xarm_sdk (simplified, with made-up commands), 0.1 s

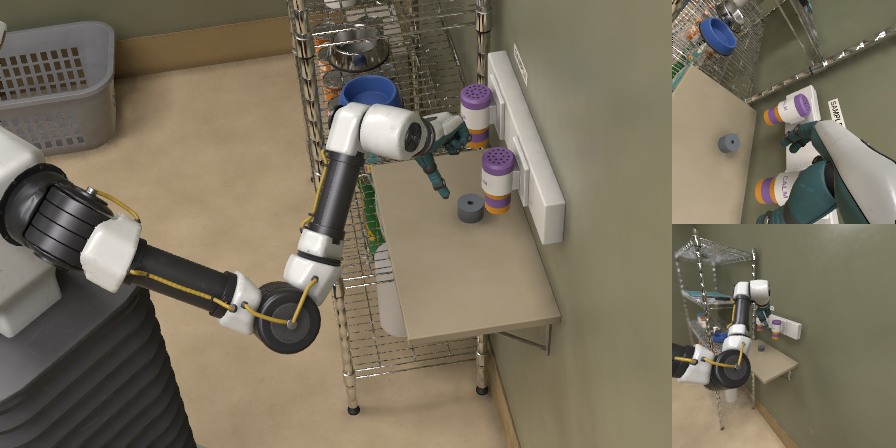R 557 -438 230, 26 -28 -92, 89 44 11, 85, tips 15 -3 124, 24 97 125, 7 97 125, -10 40 66, -21 39 59. Base. Camera -526 -1239 1457, 50 50 -70, 63 -77 -9
arm.set_servo_cartesian([557.4, -437.7, 230.0, 172.9, 21.5, 113.6])
arm.set_gripper_position(755)
arm.move_thumb(14.8, -3.5, 124.3)
arm.move_index(24.0, 97.0, 125.3)
arm.move_middle(6.5, 96.5, 125.4)
arm.move_ring(-9.6, 40.3, 65.9)
arm.move_little(-21.1, 39.4, 59.4)
base.move(0.0, 0.0, 0.0)

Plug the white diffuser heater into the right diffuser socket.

arm.set_servo_cartesian([532.5, -413.3, 241.1, 173.0, 21.1, 113.7])
arm.set_gripper_position(751)
arm.move_thumb(14.2, -3.4, 123.9)
arm.move_index(23.9, 96.3, 125.3)
arm.move_middle(6.6, 96.7, 125.4)
arm.move_ring(-9.6, 40.4, 66.2)
arm.move_little(-20.8, 39.4, 59.7)
base.move(0.1, -0.1, 0.0)
